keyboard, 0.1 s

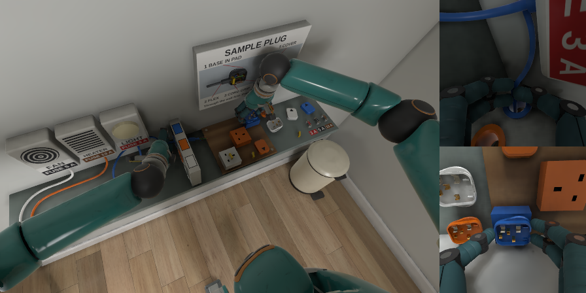R 135 582 445, -6 98 17, -90 2 -43, 46, tips 0 -32 145, 12 31 147, -12 31 147. L -137 591 332, -2 64 77, 4 -76 64, 0, tips 0 9 130, 12 -7 130, -12 -7 131. Base. Camera 633, 4 88 48, 100 -5 0

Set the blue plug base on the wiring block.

R> r6 z5 thumb 0 -1 0 index 0 2 0 middle 0 2 0 L> d1 r1 w2 e2
